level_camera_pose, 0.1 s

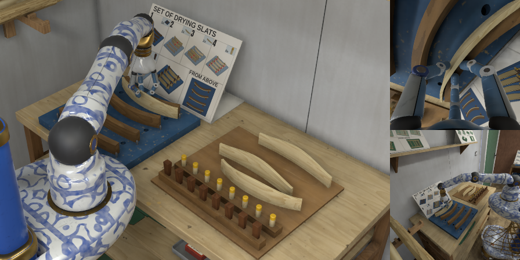R -161 1157 1748, -3 100 -4, 70 5 72, 22, tips 0 -19 147, 16 9 147, -17 10 147. Base. Camera 1240, 1 60 80, 100 -2 0
R460789687497600496570505572022t500500500i500500500m500500500 B500500500

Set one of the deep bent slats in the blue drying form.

R460789687498600499569502572022t500501500
